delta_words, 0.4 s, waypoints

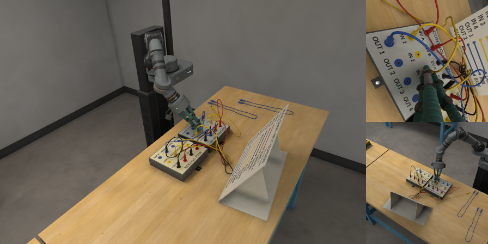R 44 759 1064, 58 80 -14, 79 -60 -16, 14. Base. Camera 832, -3 56 83, 100 5 0

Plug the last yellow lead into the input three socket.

R down 4 tipleft 1 close 14 B500500500
